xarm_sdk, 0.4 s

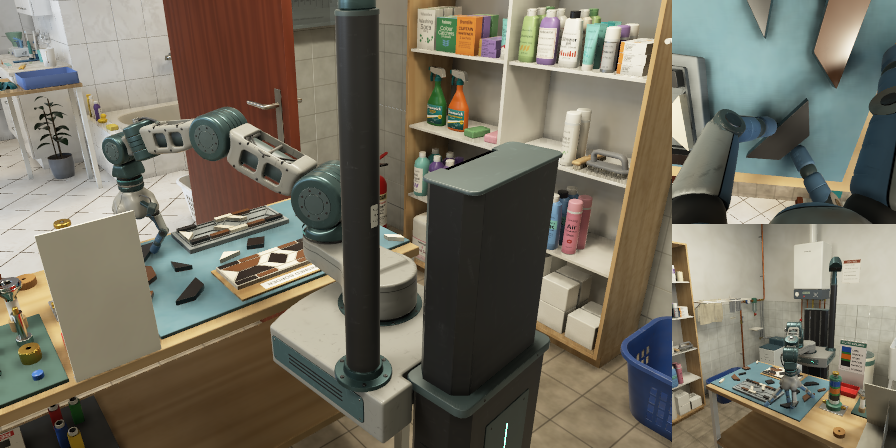R 714 172 879, 0 0 -100, 70 72 0, 31, tips 0 -25 158, 124 0 138, 0 25 157, -124 0 138. Base. Camera -563 653 1510, 68 -60 -42, -67 -74 -3
arm.set_servo_cartesian([714.1, 172.0, 878.5, -179.9, 0.2, 135.7])
arm.set_gripper_position(162)
arm.move_thumb(0.0, -24.7, 157.6)
arm.move_index(124.1, 0.0, 137.6)
arm.move_middle(0.0, 24.8, 157.5)
arm.move_ring(-124.4, 0.0, 137.8)
base.move(0.0, 0.0, 0.0)

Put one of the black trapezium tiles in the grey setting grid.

arm.set_servo_cartesian([714.2, 172.1, 878.8, -179.9, 0.2, 135.7])
arm.set_gripper_position(75)
arm.move_thumb(0.0, -21.0, 155.6)
arm.move_index(116.8, 0.0, 144.3)
arm.move_middle(0.0, 18.3, 154.5)
arm.move_ring(-117.7, 0.0, 143.4)
